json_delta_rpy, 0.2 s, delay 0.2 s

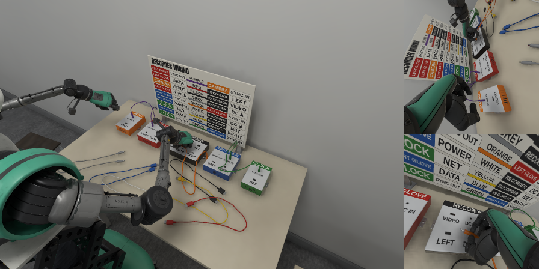R 598 -187 59, 5 17 -99, 95 -32 -1, 0, tips 18 35 106, 19 55 107, 6 44 70, -10 40 62, -21 40 56. L 547 193 179, 43 19 -88, -40 92 1, 10, tips 18 -29 106, 17 -65 108, 6 -43 74, -10 -40 66, -21 -39 60. Base. Camera -30 -670 917, 61 36 -70, 49 -87 -1

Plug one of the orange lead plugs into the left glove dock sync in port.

{"right": {"position": {"x": -0.2, "y": -0.1, "z": 1.4}, "ring": {"ring_x": 0.1, "ring_y": 0.9, "ring_z": -0.6}}, "left": {"grip": 0.11}}
